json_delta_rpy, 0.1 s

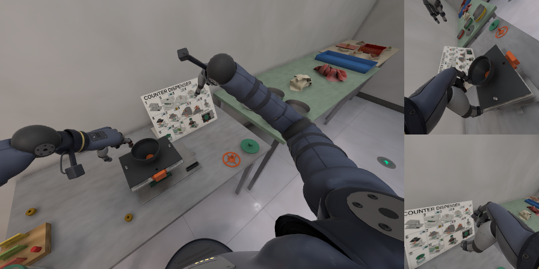R 626 -205 380, 45 21 -87, 79 -54 29, 43, tips 15 7 124, 15 87 125, 6 44 74, -10 40 66, -22 39 59. L 521 143 238, 25 3 -97, -41 91 -8, 45, tips 15 -5 125, 15 -86 125, 6 -44 74, -10 -40 66, -22 -39 60. Base. Head -21 47. Camera 125 -28 661, 64 -24 -73, -35 -94 0

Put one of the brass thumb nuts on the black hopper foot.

{"left": {"position": {"x": 3.1, "y": 23.1, "z": -2.6}, "rotation": {"roll": -0.6, "pitch": 1.1, "yaw": 2.5}, "grip": 0.37, "thumb": {"thumb_x": -0.1, "thumb_y": 2.3, "thumb_z": -0.3}, "index": {"index_x": 0.0, "index_y": -3.3, "index_z": -0.2}}}
